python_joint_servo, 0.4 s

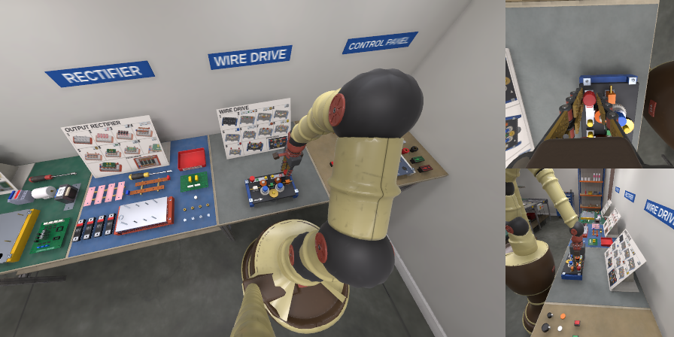R joints 15 -1 39 111 0 31 75, 435 -103 946, 0 0 -100, -100 -1 0, 29. Torso joints 254. Base. Camera 42 175 1730, 50 -12 -86, -23 -97 0
arm.servo_j([0.253, -0.012, 0.677, 1.941, 0.002, 0.533, 1.310])
arm.gripper.move(0.029)
torso.move(0.254)
base.move(0.000, 0.000, 0.000)

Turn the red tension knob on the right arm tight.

arm.servo_j([0.253, -0.015, 0.673, 1.942, 0.001, 0.539, 1.315])
arm.gripper.move(0.040)
